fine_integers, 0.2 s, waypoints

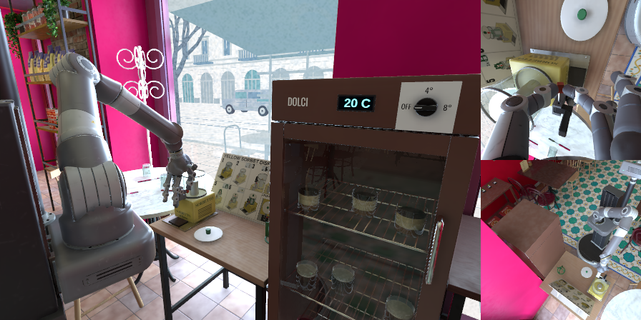R 489 413 195, 24 15 -96, -93 -23 -27, 7, tips 0 -16 175, 30 95 176, 0 13 177, -30 100 175. Base. Camera -32 -650 639, 60 76 -26, 78 -62 -1
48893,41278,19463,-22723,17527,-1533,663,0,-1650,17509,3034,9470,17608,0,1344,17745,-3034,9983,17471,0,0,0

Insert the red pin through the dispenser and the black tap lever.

48872,41530,19401,-22811,17577,-1463,0,0,-822,17225,3034,9432,17625,0,120,17240,-3034,9962,17484,-77,0,1
